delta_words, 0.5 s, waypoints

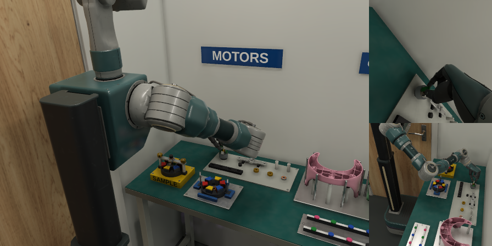R 119 675 1236, 36 93 -8, 44 -9 89, 0, tips 15 37 124, 16 59 125, 7 45 63, -10 43 56, -22 42 51. Base. Camera 737, -3 41 91, 100 7 0

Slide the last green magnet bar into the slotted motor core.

R right 0 tipaway 0t501512496i502488496r500500500l500500501 B500500500
